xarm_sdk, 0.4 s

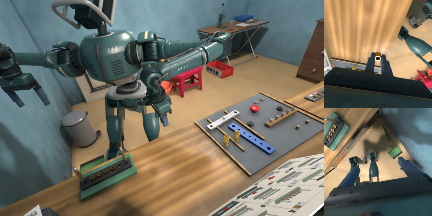R 329 -255 310, 0 0 -100, 0 -100 0, 110. L 339 278 181, -6 9 -99, -87 -50 0, 17. Base. Camera 826 359 623, -79 -13 -60, -7 99 -13
right.set_servo_cartesian([329.3, -254.5, 309.6, 179.9, 0.0, 0.0])
right.set_gripper_position(850)
left.set_servo_cartesian([339.3, 277.5, 181.1, 179.9, 6.2, -60.1])
left.set_gripper_position(130)
base.move(0.0, 0.0, 0.0)

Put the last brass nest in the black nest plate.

right.set_servo_cartesian([329.3, -254.7, 310.0, 180.0, 0.0, 0.0])
left.set_servo_cartesian([386.5, 185.9, 205.3, 179.9, 5.7, -59.7])
left.set_gripper_position(73)
base.move(-0.1, 0.2, 0.0)
